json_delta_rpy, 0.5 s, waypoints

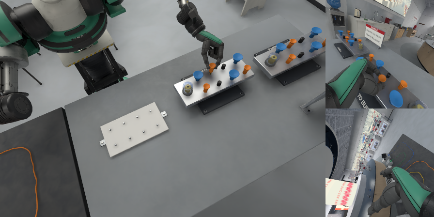R 424 -485 493, 95 -30 10, -26 -91 -32, 96, tips 15 -12 123, 21 106 124, 4 106 125, -13 107 122, -28 104 102. L 547 392 110, 64 -44 -63, -57 -82 -1, 5, tips 15 -32 124, 16 -59 126, 7 -45 62, -10 -43 56, -22 -42 51. Base. Camera 850 22 665, -41 17 -90, 53 85 -8

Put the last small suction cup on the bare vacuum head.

{"right": {"position": {"x": -0.2, "y": -0.2, "z": 0.0}}, "left": {"position": {"x": 0.3, "y": 0.4, "z": -9.8}, "rotation": {"roll": 0.0, "pitch": 0.1, "yaw": 0.0}, "grip": 0.00, "thumb": {"thumb_x": 1.8, "thumb_y": -13.8, "thumb_z": -3.7}, "index": {"index_x": 1.9, "index_y": 14.1, "index_z": -4.9}, "middle": {"middle_x": 0.0, "middle_y": 0.0, "middle_z": -0.1}, "ring": {"ring_x": -0.2, "ring_y": -0.2, "ring_z": -0.3}, "little": {"little_x": 0.7, "little_y": 0.9, "little_z": 0.6}}, "base": {"forward": 0.1, "left": 0.4, "turn_left": 0.0}}
